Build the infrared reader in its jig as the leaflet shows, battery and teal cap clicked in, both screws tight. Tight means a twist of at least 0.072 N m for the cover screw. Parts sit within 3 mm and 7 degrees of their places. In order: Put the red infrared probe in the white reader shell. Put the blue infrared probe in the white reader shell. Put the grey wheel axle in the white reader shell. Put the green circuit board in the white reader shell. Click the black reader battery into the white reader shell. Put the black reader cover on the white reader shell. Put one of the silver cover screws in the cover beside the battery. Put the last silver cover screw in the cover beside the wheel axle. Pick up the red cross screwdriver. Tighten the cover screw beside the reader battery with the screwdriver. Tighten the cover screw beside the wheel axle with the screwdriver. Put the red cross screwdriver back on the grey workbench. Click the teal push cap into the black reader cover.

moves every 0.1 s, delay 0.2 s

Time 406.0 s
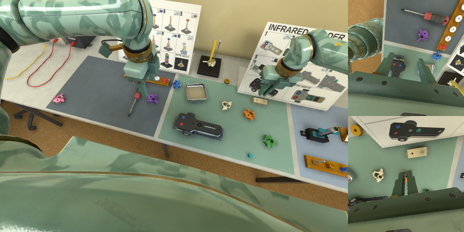C564 R590618333500600501599500489008e616543269 L477594321500600500527500596057e404542317

R444499458499471501500
R444499458499471501500
R445499458499471501500
R447502459499472501500
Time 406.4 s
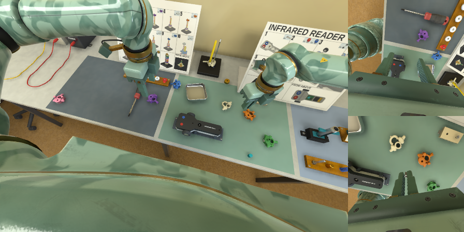C564 R567618316500600501596499530008e617540267 L477594321500600500527500596057e404542317

R452506464499475500500
R470515476499483500500
R487521489500490501500
R498516497500496501500
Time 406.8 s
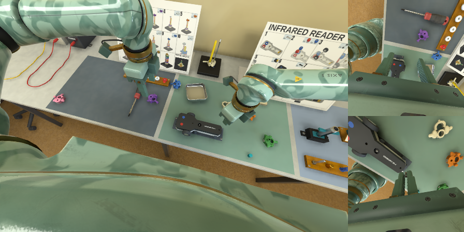C564 R547619300501600500578499563008e611540274 L477594321500600500527500596057e405542317

hold
R499500500
hold
R500500500
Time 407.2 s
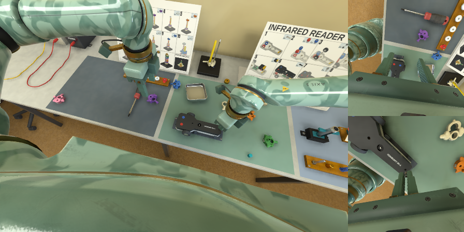C564 R546625299500600500575500567008e609543275 L477594321500600500527500596057e404542317

R500504500
R499508500
R499506500
hold
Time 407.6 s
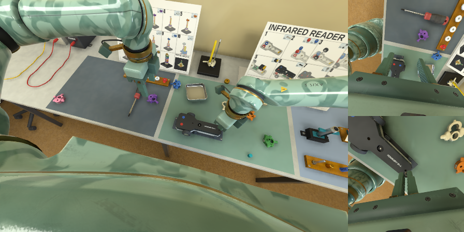C564 R545626299500600500575500567008e609544276 L477594321500600500527500596057e404542317

hold
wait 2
R500502500
R500504499
R500506499
